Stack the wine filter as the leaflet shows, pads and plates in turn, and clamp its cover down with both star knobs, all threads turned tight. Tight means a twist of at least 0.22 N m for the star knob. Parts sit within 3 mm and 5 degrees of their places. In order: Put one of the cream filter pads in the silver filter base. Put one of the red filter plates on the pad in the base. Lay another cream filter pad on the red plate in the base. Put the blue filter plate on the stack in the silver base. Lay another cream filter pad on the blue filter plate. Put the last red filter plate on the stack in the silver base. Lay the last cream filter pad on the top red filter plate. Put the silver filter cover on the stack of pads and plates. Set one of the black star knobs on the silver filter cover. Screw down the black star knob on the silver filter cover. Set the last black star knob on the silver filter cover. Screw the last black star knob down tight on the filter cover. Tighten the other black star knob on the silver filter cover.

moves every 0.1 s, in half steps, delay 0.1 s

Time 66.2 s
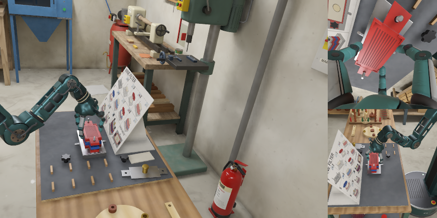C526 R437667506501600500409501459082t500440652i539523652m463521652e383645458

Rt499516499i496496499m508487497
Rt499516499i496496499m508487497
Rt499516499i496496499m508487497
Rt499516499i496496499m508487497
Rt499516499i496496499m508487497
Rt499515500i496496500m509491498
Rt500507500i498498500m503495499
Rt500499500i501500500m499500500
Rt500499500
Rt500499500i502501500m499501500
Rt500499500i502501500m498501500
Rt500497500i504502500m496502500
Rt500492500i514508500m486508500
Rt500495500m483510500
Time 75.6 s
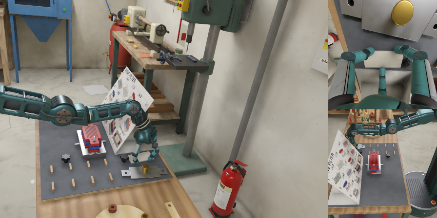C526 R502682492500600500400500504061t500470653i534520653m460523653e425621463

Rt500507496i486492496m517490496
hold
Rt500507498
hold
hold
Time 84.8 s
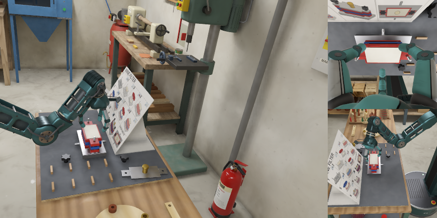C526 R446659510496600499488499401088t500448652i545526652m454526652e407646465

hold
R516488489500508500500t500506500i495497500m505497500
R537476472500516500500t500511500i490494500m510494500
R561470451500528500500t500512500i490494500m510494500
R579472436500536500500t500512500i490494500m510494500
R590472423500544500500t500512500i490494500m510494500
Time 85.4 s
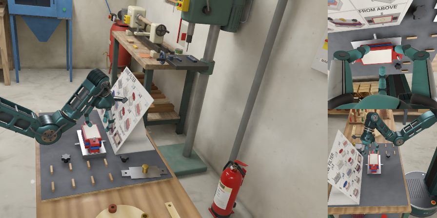C526 R454654503496600500475498403066t500459653i536521652m464521652e411643463

R591476418500544500500t500505500i491495500m510494500
R591484418499544498500t500505500i496498500m504498500
R593494424501544497500t500501500
R597512433499544496500t500505499i495497499m504498499
R602528444498544497500t500502500i498499500m502499500
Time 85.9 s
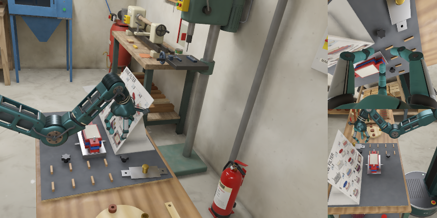C526 R478650483496600502439499420047t500469653i527516652m472516652e422636452

R604542453498542497500t500503499i497498499m503498499
R601552460499538496500t500499500i501501500m500500501
R584562466498532494500
R563566476497524495500
R539562486497514495500
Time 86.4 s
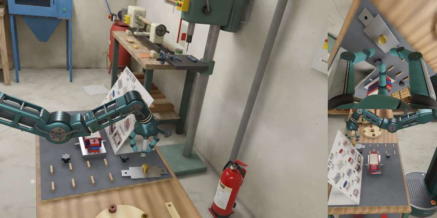C526 R501661472498600501418499443042t500471652i525514652m475515653e428628446

R518548495499508496500
R506530501
R501512502
hold
hold
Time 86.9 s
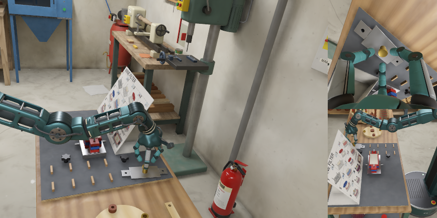C526 R506671470500600500414500449043t500470652i526515652m474515653e429628445

hold
R500516500
R500532500
R497540499
R500536500
R500522500
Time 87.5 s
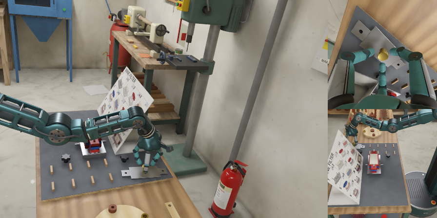C526 R506676470500600500414500449043t500470652i526515652m474515653e428630445

R500508500
hold
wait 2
Rt500504501i497498501m505497500
hold
Rt500505500i496498500m505497499
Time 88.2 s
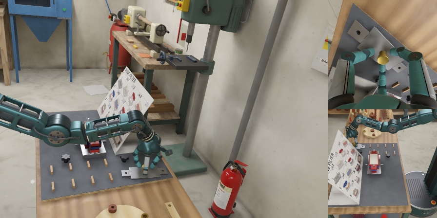C526 R506679470500600500414500449041t500471652i525515652m475514653e427631445

Rt500506500i495497500m505497500
Rt500506500i495497500m505497500
Rt500506500i495497500m505497500
Rt500506500i495497500m505497500
Rt500506500i495497500m505497500
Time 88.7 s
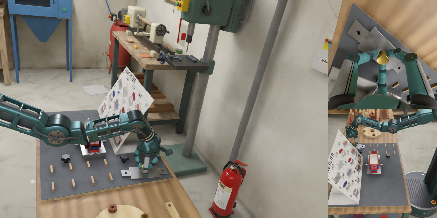C526 R506679470500600500414500449026t500479653i519511653m482510653e427631445

Rt500506500i499499500m501500500
Rt500508496i490494494m511494494
Rt500515491i480488487m521488487
Rt500521487i472484481m528484480
Rt500520488i474485482m527485481
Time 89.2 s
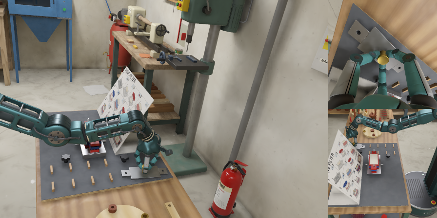C526 R506679470500600500414500449017t500485652i516509652m486508653e427631445

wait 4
R500496500
R500494500
hold
hold
R500492500
R500484500e501488502
R500472500e501476502
R500460500e501464502
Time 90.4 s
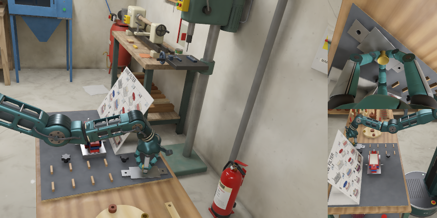C526 R506679470500600500414500449016t500485652i515509652m486508652e427630445

R499446498e501456502
R499436498e503450501
R500432500e503448501
R497444499e501452502
R498446501e501452502
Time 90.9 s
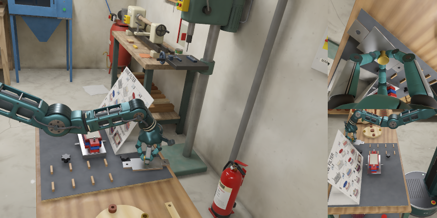C526 R506668470500600500414500449016t500485652i515509652m486508652e428619445

R497450499e501452502
R498448501e501452502
R497448499e501452502
R499448498t500519489i473486482m527486481e501452502
R499448498i473486482m527486481e501452502
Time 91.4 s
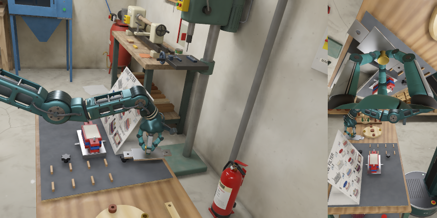C526 R506654470500600500414500449016t500485652i515509652m486508652e428607445

R499450498i473486482m527486481e501452502
R498448501i473486482m527486481e501452502
R498450501i473486482m527486481e501452502
R498450501i473486482m527486481e501452502
R499448498i473486482m527486481e501452502
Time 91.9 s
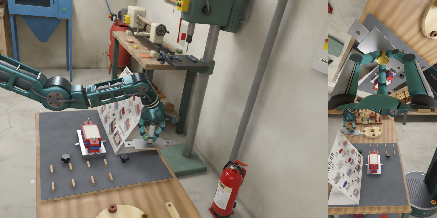C526 R506642470500600500414500449016t500485652i515509652m486508652e428595445

R499446498i473487482m527486481e500452500
R499448498i473487482m527486481e500452500
R497456499i473487482m527486481e500454500
R497468499i473487482m527486481e498462501
R497480499i473487482m527487481
